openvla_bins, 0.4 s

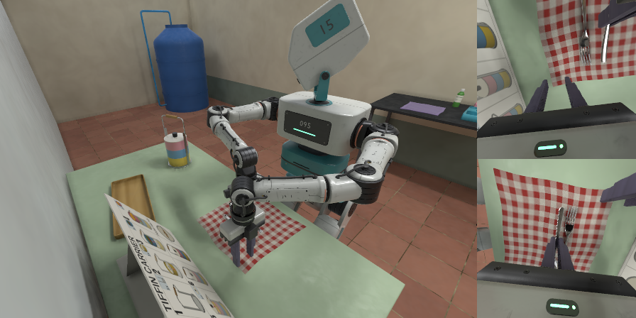R 31 216 845, 3 86 51, -78 34 -52, 7. L 15 305 705, 2 86 50, 78 -33 53, 44. Base. Camera 666, -2 -86 -51

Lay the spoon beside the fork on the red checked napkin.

130 153 137 127 128 128 44 128 128 128 128 128 128 88 128 128 128
